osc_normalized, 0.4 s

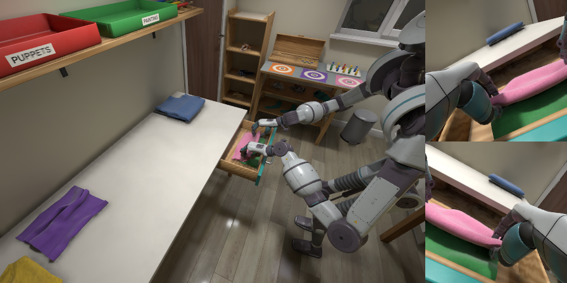R 604 -164 745, 30 11 -95, 96 -3 29, 14, tips 21 41 152, 30 76 153, 6 77 154. L 608 53 746, 29 -12 -95, -96 1 -29, 14, tips 21 -43 152, 29 -77 154, 6 -77 154. Base. Camera 518 932 1649, 26 -68 -68, -92 -38 4

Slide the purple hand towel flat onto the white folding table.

[-0.004, 0.001, 0.151, 0.000, 0.000, 0.000, 0.51, -0.001, -0.038, 0.008, 0.000, 0.035, 0.008, 0.000, 0.043, 0.006, -0.004, 0.001, 0.148, 0.000, 0.000, 0.000, 0.52, 0.000, 0.051, 0.007, 0.005, -0.026, 0.008, -0.005, -0.035, 0.000, 0.000, 0.000, 0.000]
